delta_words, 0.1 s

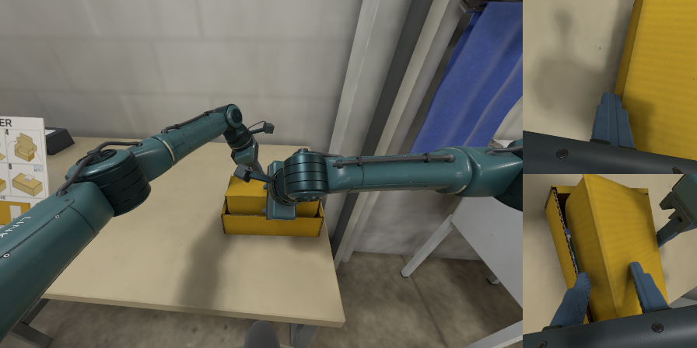R 16 350 365, -24 77 59, 4 -60 80, 47. L 1 396 513, 42 91 1, -3 3 -100, 0. Base. Head 0 37. Camera 466, 0 60 80, 100 0 0

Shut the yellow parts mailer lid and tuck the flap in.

R down 5 away 1 tipaway 1 open 3 L right 0 tipaway 0 open 1 B500500500
